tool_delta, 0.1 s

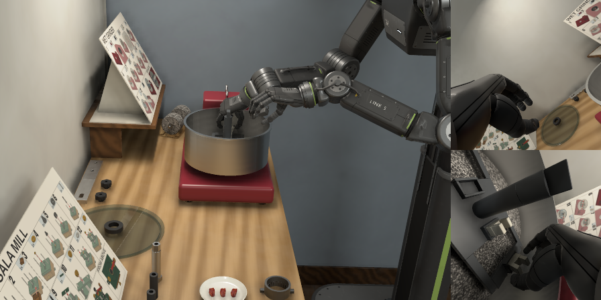R 42 644 1644, -2 90 43, -100 0 -4, 24, tips 12 14 104, 12 65 105, 6 36 62, -9 34 55, -18 33 49. L 107 493 1328, -57 82 -2, 82 57 2, 22, tips 12 -22 104, 18 -57 106, 3 -57 106, -11 -58 102, -23 -59 92. Base. Camera 795, 2 40 91, 100 -5 0

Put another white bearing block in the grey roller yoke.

R500500500497500499496t500504500i500496500m499501499l500500500 L500500500500500500500i500500500m500500500l499500500 B500500500
